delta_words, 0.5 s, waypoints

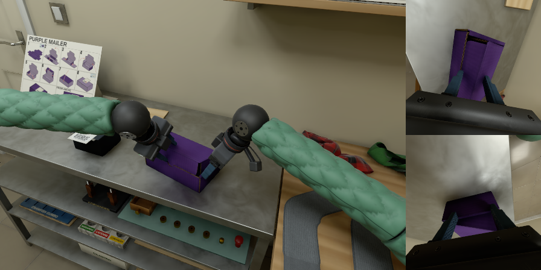R 55 489 537, -35 91 23, -56 -1 -83, 75. L -85 464 577, 32 81 49, 44 -58 68, 46. Base. Camera 563, 3 57 82, 100 -5 0

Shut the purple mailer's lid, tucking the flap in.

R left 1 down 9 tipright 1 open 1 L left 2 down 1 near 3 tipnear 17 tipleft 11 close 1 B500500500
